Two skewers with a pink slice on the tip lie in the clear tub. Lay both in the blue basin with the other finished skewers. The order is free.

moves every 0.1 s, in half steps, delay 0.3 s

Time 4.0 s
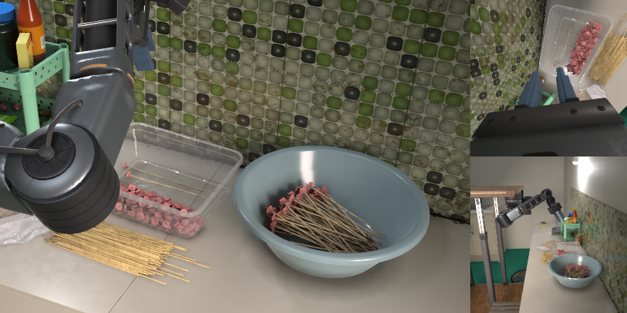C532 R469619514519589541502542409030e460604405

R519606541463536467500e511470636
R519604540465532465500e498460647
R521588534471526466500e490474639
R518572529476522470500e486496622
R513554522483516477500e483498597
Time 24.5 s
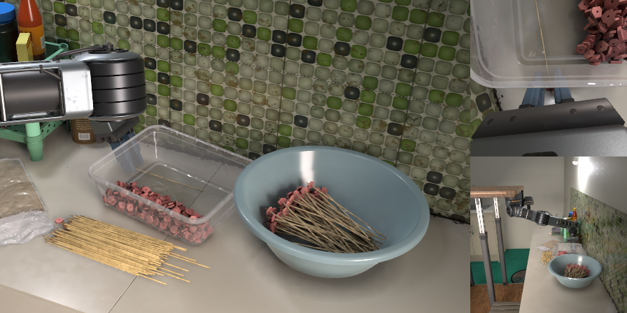C532 R456695549534593486461500408016e461610476

hold
hold
hold
hold
hold
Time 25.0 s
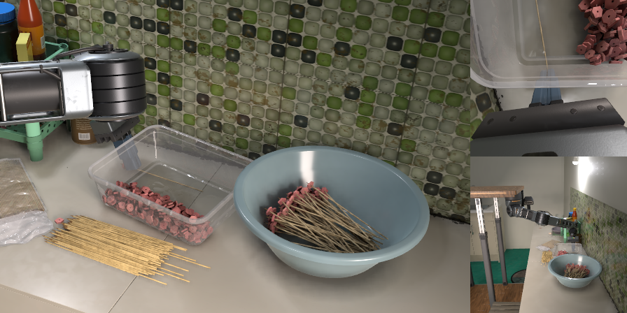C532 R456695549534593486461500408001e461610476

hold
hold
hold
hold
hold
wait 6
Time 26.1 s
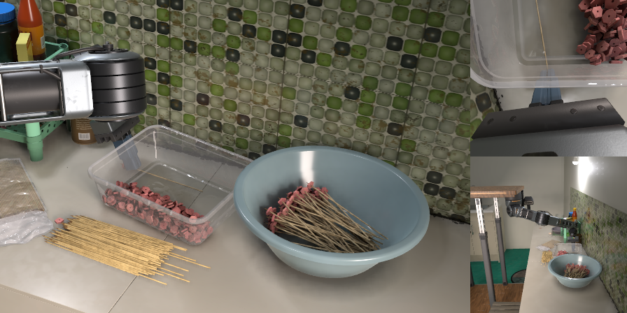C532 R456695549534593486461500408001e461610476

hold
hold
hold
hold
hold
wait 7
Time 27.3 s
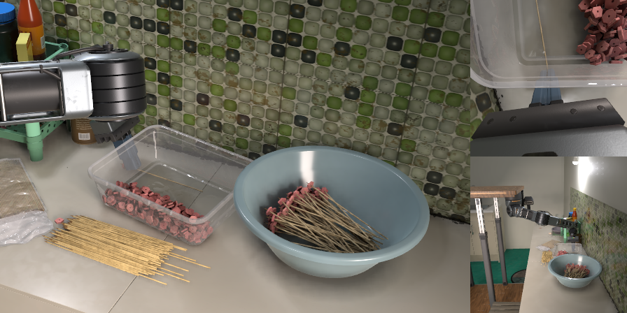C532 R456695549534593486461500408001e461610476

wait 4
R496496501500492500500
R493496503500484498500
R491496504500478498500
R489498504500476500500
R486498505500476500500
